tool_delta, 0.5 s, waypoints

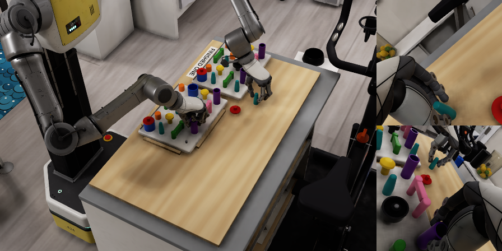R -38 1281 1233, 3 100 3, 95 -3 30, 20, tips 15 31 134, 26 67 136, 7 68 136, -12 47 60. L 201 1317 1394, 0 100 0, -80 0 61, 19, tips 16 -32 134, 26 -66 135, 7 -69 135, -11 -44 71. Base. Camera 2190, -3 72 69, 100 5 0

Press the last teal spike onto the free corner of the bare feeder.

R500499504500500500485t501513497i499493498m500494498r500499500 L500500500501500500489t500499500i499505499m500510500r500500500 B500499500
